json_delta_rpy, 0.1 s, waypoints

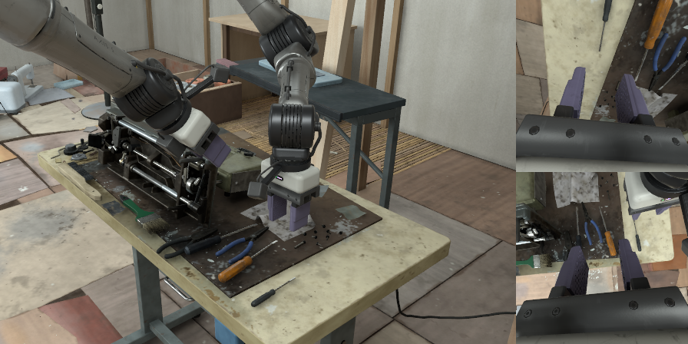R 353 76 280, -1 68 -74, 100 2 0, 40. L 444 176 153, 0 0 -100, -100 -7 0, 40. Camera 1044 -419 640, -68 59 -43, 65 76 1

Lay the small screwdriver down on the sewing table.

{"done": true}
